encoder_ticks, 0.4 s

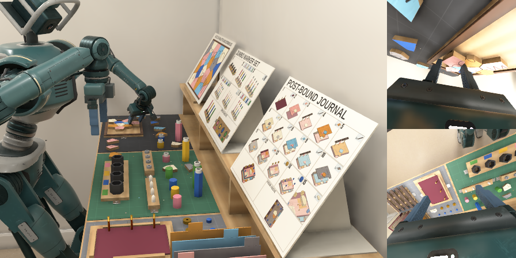R joints 111 81 -83 127 -71 109 -131, 311 -332 290, 1 0 -100, 0 100 0, 110. L joints 88 75 -120 104 -115 96 -20, 303 517 37, -35 53 -77, -82 -57 -2, 45. Torso joints 390. Base. Camera 550 -1457 652, 2 95 -31, 100 -1 2
3311,2971,1100,3493,1243,3291,562,110,3054,2902,683,3232,744,3141,1820,45,390,0,0,2048

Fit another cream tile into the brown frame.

3310,2971,1100,3494,1243,3291,562,110,3057,2905,685,3235,744,3146,1819,60,390,0,0,2048
